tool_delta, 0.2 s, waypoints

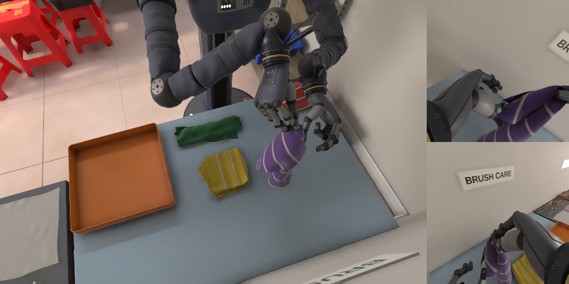R 164 487 287, 48 73 -49, -58 -16 -80, 0, tips 15 38 126, 24 50 126, 7 51 127, -10 43 56, -22 42 51. L 244 595 296, -51 38 -77, -84 0 55, 30, tips 15 -24 124, 24 -69 125, 6 -70 125, -10 -40 66, -22 -39 59. Base. Camera 847, -3 89 45, 100 3 0

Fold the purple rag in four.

R500500500t502518493i497492497m498491495r499500500l500500500 L500500500500500500501t500500500i500500500m500500500r500500500l500500500 B500500500
